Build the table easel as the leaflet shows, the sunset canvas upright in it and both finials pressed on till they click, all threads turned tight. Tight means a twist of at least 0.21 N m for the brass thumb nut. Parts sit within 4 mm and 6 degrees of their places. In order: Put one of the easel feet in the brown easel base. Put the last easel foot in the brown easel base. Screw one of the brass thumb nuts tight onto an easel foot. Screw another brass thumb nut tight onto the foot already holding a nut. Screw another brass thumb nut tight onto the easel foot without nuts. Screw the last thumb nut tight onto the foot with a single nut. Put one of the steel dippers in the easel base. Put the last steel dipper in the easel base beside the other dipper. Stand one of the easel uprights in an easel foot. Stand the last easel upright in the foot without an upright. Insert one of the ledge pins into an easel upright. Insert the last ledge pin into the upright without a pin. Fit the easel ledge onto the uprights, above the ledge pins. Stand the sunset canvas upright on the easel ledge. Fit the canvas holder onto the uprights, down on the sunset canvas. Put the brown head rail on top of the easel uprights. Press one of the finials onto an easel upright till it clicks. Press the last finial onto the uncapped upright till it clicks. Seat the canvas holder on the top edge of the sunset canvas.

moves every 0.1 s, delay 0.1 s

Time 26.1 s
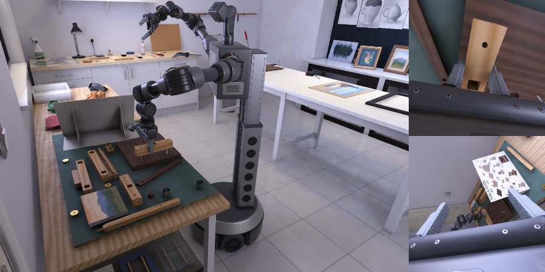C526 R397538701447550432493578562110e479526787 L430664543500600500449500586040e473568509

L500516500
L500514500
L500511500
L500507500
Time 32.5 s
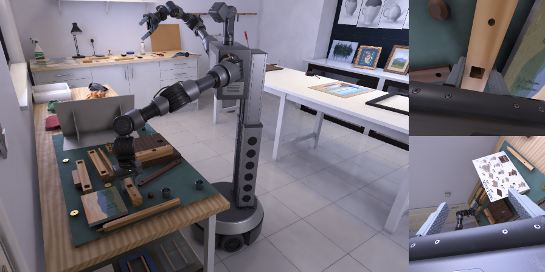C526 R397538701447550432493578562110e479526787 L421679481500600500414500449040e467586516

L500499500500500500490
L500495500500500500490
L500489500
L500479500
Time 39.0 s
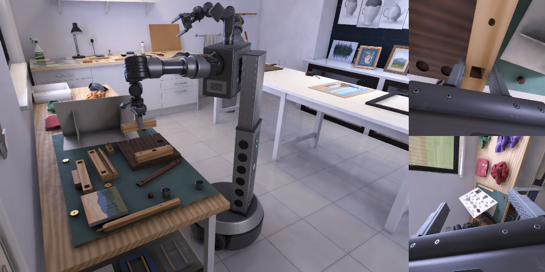C526 R443538767420550467525578557110e557527800 L408654593500600500448500586040e425561541

L500500500
L500502500
L500503500
L500504500
L500505500500501500500
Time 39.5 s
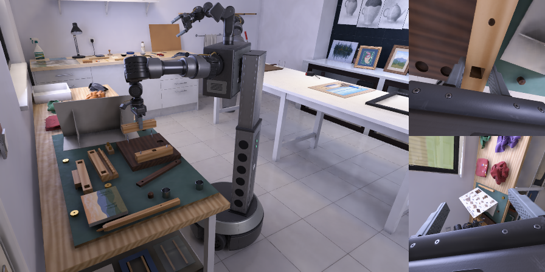C526 R443538767420550467525578557110e557527800 L408655593500600500448500586040e424561541

L500506500
L500506500
L501505500
L501505500
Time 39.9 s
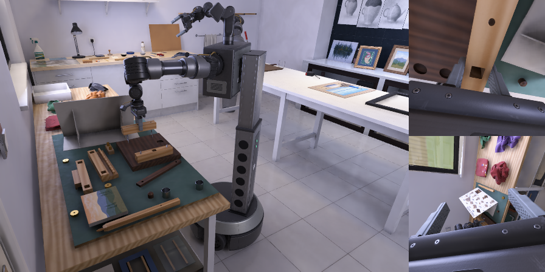C526 R443538767420550467526578557110e557527800 L408657593500600500449500586040e424563541

L500505500
L500506500
L500506500
L500505500
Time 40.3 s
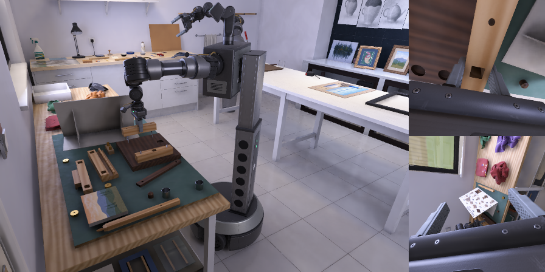C526 R443538767420550467526578557110e557527800 L408660594500600500449500586040e424564542

L500503500
L500502500
hold
hold
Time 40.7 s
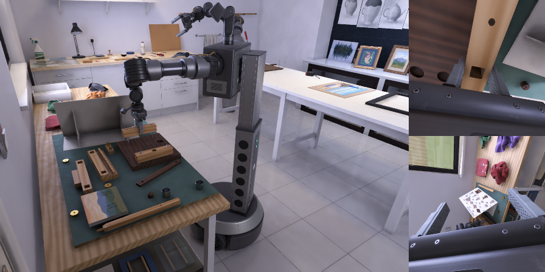C526 R443538767420550467525578557110e557527800 L408661593500600500449500586040e423564542

hold
L501502500
L501506500
L500512500
L500515500
L500517499
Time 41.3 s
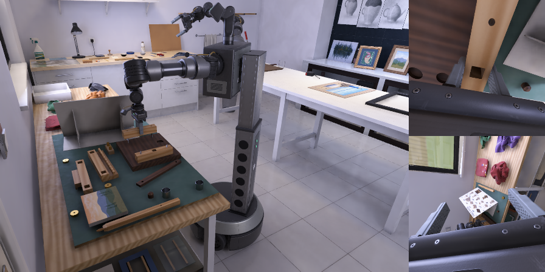C526 R443538767420550467525578557110e557527800 L408663594500600500449500586040e423566542

L500516500e498507502
L500514500e497504504
L500511500
L500507500
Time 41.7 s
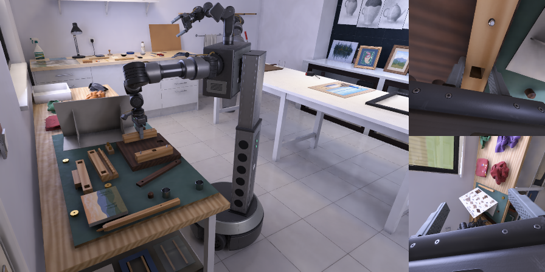C526 R443538767420550467525578557110e557526800 L408670593500600500449500586040e422569544

L500504500
L501501500
hold
hold
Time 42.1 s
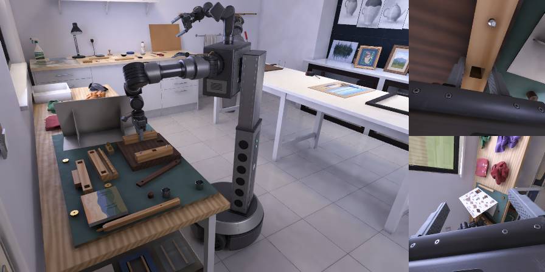C526 R443538767420550467525578557110e557527800 L408672593500600500449500586040e422569544

L500501500500500500514
hold
hold
hold
L500497499
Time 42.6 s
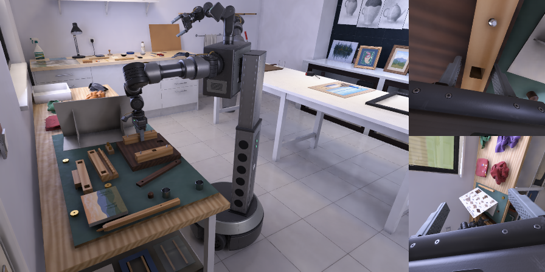C526 R443538767420550467525578557110e557527800 L408672594500600500449500586054e422570544

L500491499
L500482500
L500473501
L500471500
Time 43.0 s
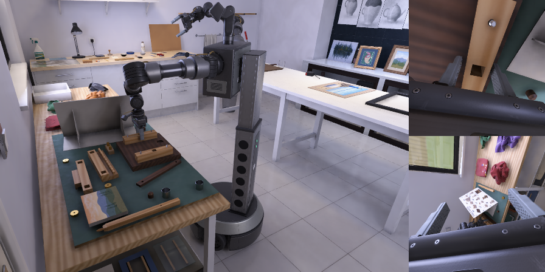C526 R443538767420550467525578557110e557527800 L408669593500600500449500586054e422568543

L500476500
L501485500
hold
L500498500
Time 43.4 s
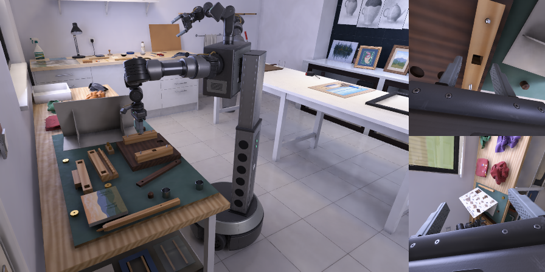C526 R443538767420550467525578557110e557527800 L408660593500600500449500586054e424564541

hold
hold
L505495506
L511489513
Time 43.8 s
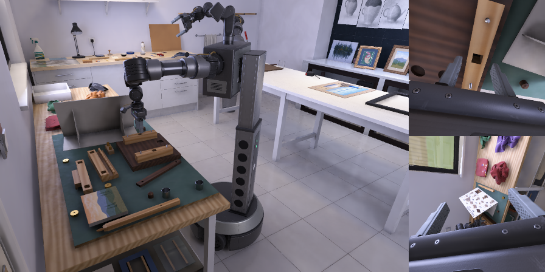C526 R443538767420550467525578557110e557527800 L408659593500600500449500586054e424564541

L520480526e490486517
L528473535e486481526
L533468542500500500500e483476535
L535466545e483474541
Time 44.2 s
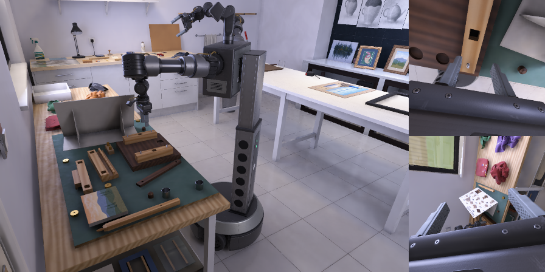C526 R443538767420550467525578557110e557526800 L416652604500600500449500586054e421559547

L533467548e482473549
L528470552e484465560
L517478556e487466567
L505486560e490474566
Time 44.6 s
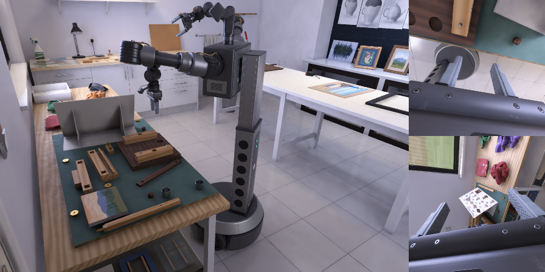C526 R443538767420550467525578557110e557527800 L427640622499600500449500586054e414549565

L493492564e492487563
L486496566e495494562
L482500565
L480503563
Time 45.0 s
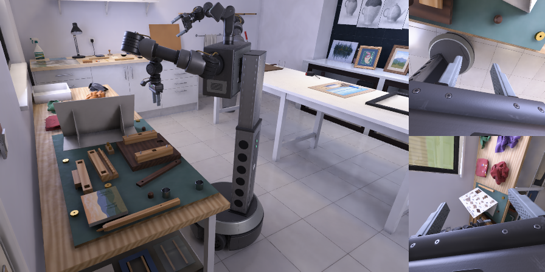C526 R443538767420550467526578557110e557527800 L423637649500600500449500586054e410541596

L474510556
L468518547
L459528535
L453536525
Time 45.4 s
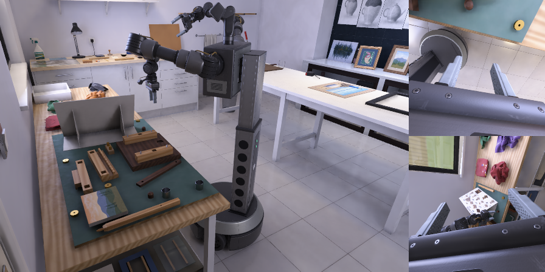C526 R443538768420550467525578557110e557527800 L414641667501600500449501586054e410545609

L449541519501499501500
L448543518
L451542517
L457542515
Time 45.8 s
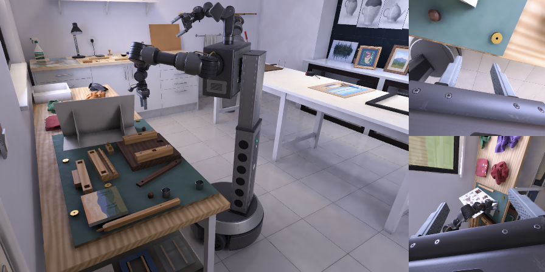C526 R443538767420550467526578557110e557527800 L395656675501600500448500585054e410557620

L467542511
L479539506
L489532501
L495522499
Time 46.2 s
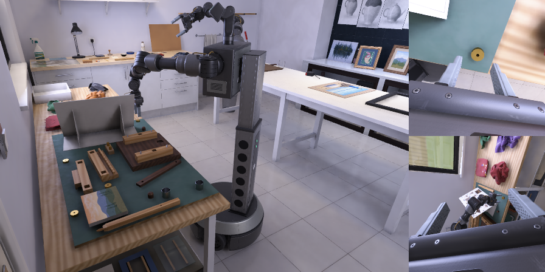C526 R443538768420550467526578557110e557527800 L385671679501600500448500585054e413571631

L498512498
hold
hold
hold
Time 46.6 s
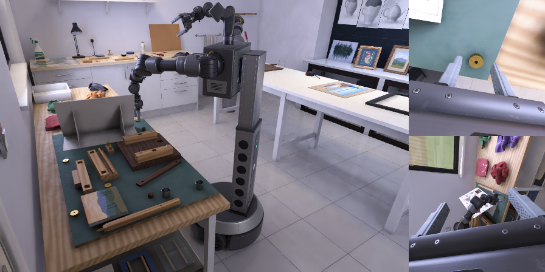C526 R443538767420550467525578557110e557527800 L384676679500600500448500585054e414576633

hold
L501502499
L501505500
L502510500
L502512500
L501512500
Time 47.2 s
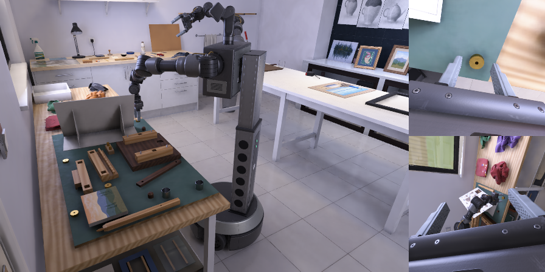C526 R443538767420550467525578557110e557527800 L384678679500600500448500585054e414578633

L500509500
L500505500
hold
hold
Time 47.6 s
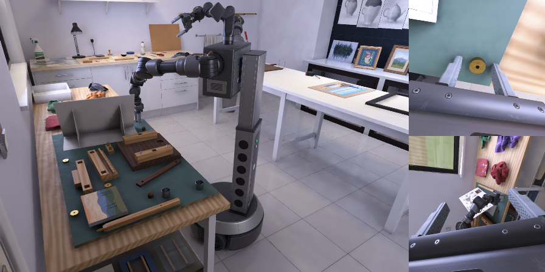C526 R443538767420550467525578557110e557527800 L385681679500600500448500585054e415580634

L500500500499500500460
L500500500499500500460
L500500500500500500460
L500499500500500500460
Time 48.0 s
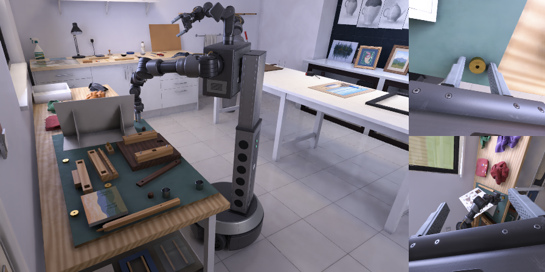C526 R443538767420550467525578557110e557527800 L385681679500600500448500585028e415580635

L500499499500500500472
hold
L500497499
L500492500
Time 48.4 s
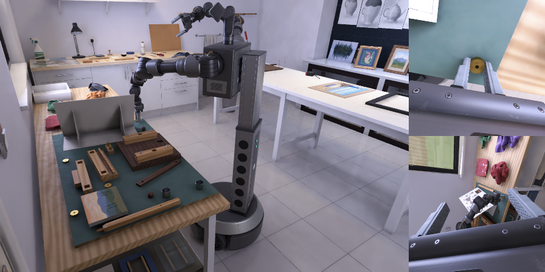C526 R443538767420550467525578557110e557527800 L385681679500600500448500585025e415580634

L500484500
L500476500
L500474500
L500478500
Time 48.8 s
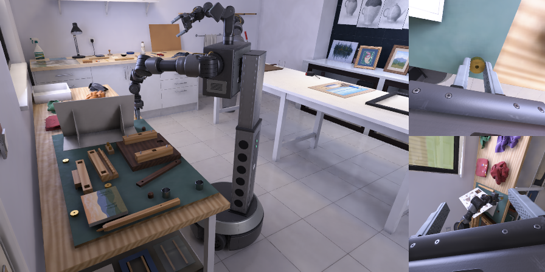C526 R443538767420550467525578557110e557527800 L384674679500600500448500585025e414576633

L500486500
L500493500
hold
hold
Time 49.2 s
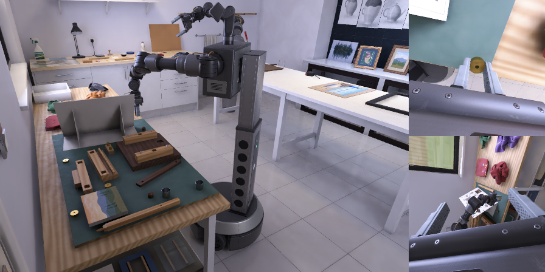C526 R443538767420550467525578557110e557527800 L384670679500600500448500585025e413572632

hold
L509496499500495500500
L519492497500489500500e494490488
L534485494500480500500
L547479491500473500500
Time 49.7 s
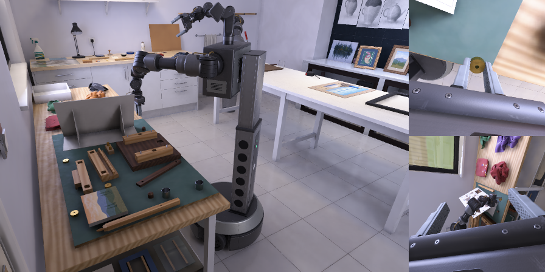C526 R443538767420550467525578557110e557527800 L389668678500600500440500580025e413570630

L557475490500467500500
L559473489500464499500e494489478
L555476483500463499500e495482479
L548480474500462499500e495482476
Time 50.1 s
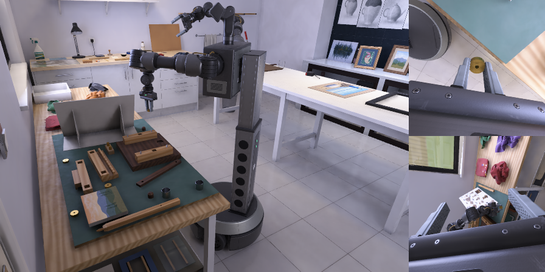C526 R443538767420550467525578557110e557527800 L409659675499600500412499548025e409566620

L533487459500462499500e495483468
L520492447500462498500e494484455
L509497436500462498500e495491444
L504500431500463499500e497499436
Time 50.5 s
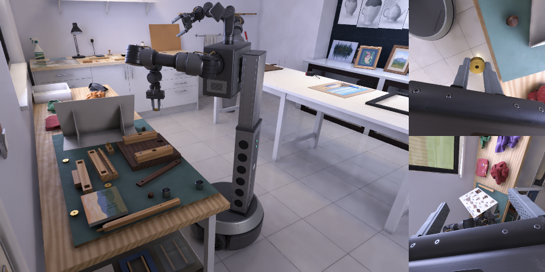C526 R443538767420550467525578557110e557527800 L421654656499600501400499495025e407558603

L501501430500462499500e501502432
L501501430500462499500
L502501430499462499500
L502500431499463499500
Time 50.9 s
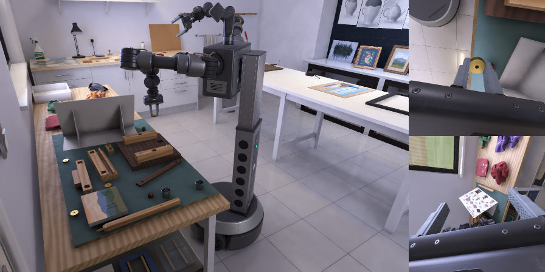C526 R443538767420550467525578557110e557527800 L422654630500600501415500448025e409559576

L502500433500465499500
L501500439500468500500
L501500451500474500500e524501449
L501500467499482500500
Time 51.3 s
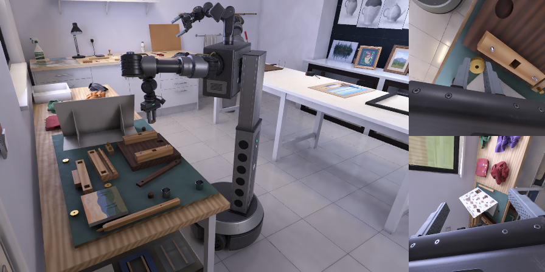C526 R443538767420550467525578557110e557527800 L422654609500600501441501419025e416561556

L500500484499491500500
L500500494499496500500
hold
hold
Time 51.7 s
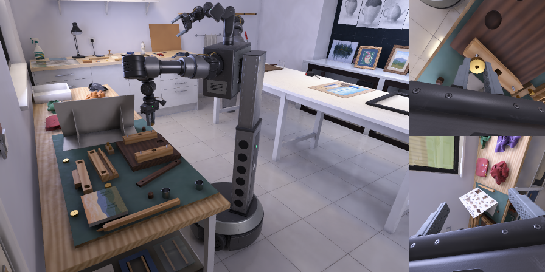C526 R443538767420550467525578557110e557527800 L423654602500600500451500413025e420561547

hold
hold
L500501500
L500503501
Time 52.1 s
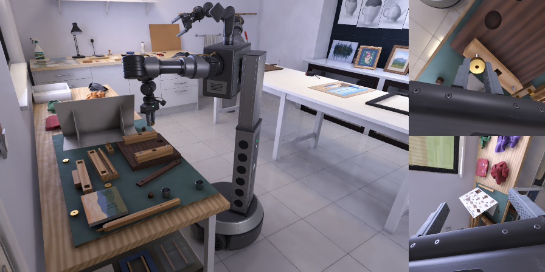C526 R443538767420550467525578557110e557527800 L423654602500600500451500413025e420561547

L500505501
L499506500
L499506500
L500505500
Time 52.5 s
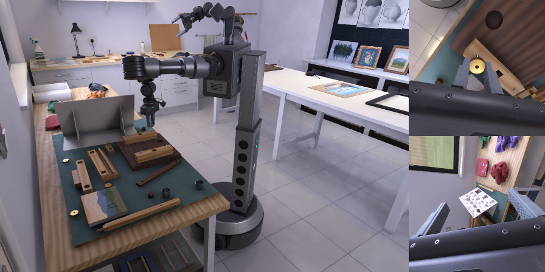C526 R443538767420550467525578557110e557527800 L422657602500600500451500413025e420562547

L500505500
L500506500
L500506500
L500506500
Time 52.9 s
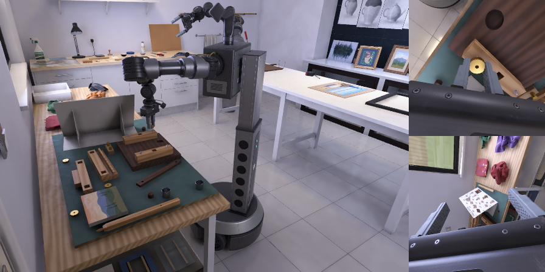C526 R443538767420550467525578557110e557527800 L422659602500600500451500413025e420563548

L500506500
L500506500
L500506500
L500506500
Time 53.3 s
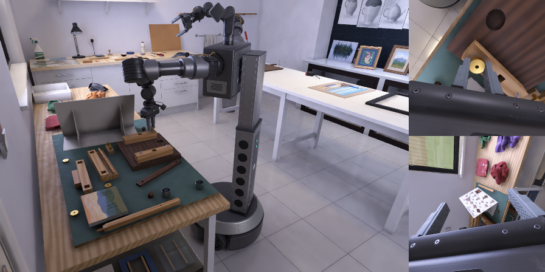C526 R443538767420550467525578557110e557527800 L422661602500600500451500413025e419565548

L500506500
L500505500
L500504500
hold
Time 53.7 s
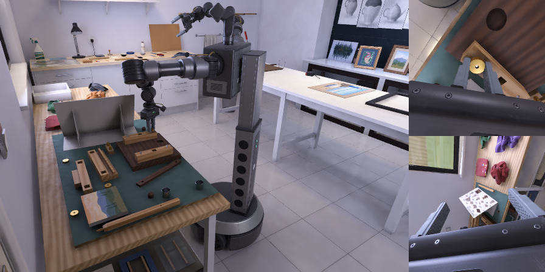C526 R443538767420550467525578557110e557527800 L422663603500600500451500413025e419567548

hold
hold
hold
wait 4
L500499500500523500500
